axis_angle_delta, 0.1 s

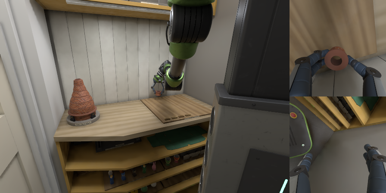R 310 -108 737, 45 8 -89, 89 -4 45, 126, tips 0 -75 146, 12 74 147, -12 74 147. L 641 488 901, 0 0 -100, -32 95 0, 37, tips 0 26 144, 12 -28 146, -12 -28 146. Base. Camera -437 160 1239, 87 37 -32, 39 -92 0

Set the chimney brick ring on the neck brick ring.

right position: 0.0 0.0 0.0; index: 0.0 0.0 0.0; middle: 0.0 0.0 0.0
left position: -5.0 3.6 2.7; rotation: -0.37 0.93 -0.05 0.2; gripper: 2.3; thumb: 0.0 -2.2 -0.9; index: 0.0 2.1 -0.6; middle: 0.0 2.1 -0.6
base: 0.0 0.0 0.0
